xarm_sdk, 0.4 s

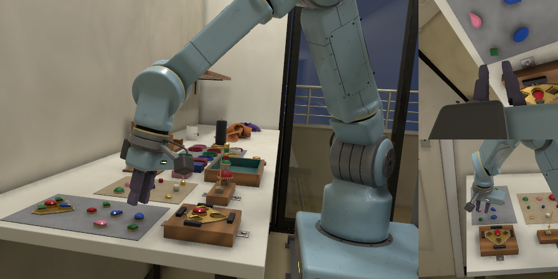R 481 281 62, 18 11 -98, -26 -95 -16, 20. Camera 249 827 253, 19 -97 -14, -98 -20 5
arm.set_servo_cartesian([481.5, 280.5, 62.3, -170.8, -8.1, -16.7])
arm.set_gripper_position(235)

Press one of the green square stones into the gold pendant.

arm.set_servo_cartesian([493.9, 285.6, 43.9, -180.3, -0.3, -18.8])
